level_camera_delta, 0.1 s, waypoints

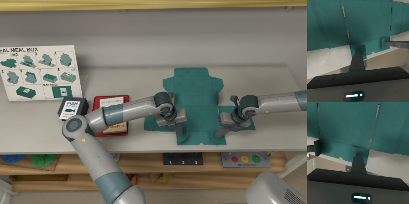R 306 952 514, -27 96 1, 96 27 0, 0. L 118 921 512, 35 94 0, 94 -35 0, 0. Base. Camera 972, -1 80 61, 100 1 0

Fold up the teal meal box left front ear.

R505510500498500500500 L518523500500500500500 B500500500
